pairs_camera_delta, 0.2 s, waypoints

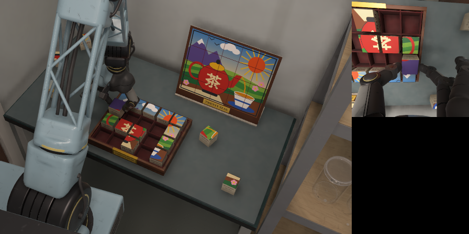R -198 -48 1468, -10 59 80, -90 -40 19, 40, tips 0 -33 176, 30 113 166, 0 30 178, -30 113 166. Base. Camera 1242, 6 -60 -79

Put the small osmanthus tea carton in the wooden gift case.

position x=-1 y=+12 z=+15 rotation rx=+0.1 ry=+0.0 rz=-0.1 grip=-15 thumb thumb_x=+0 thumb_y=+2 thumb_z=+0 index index_x=+0 index_y=+0 index_z=+0 middle middle_x=+0 middle_y=-4 middle_z=-1 ring ring_x=+0 ring_y=+0 ring_z=+0 | base forward=+0 left=+0 turn_left=+0.0
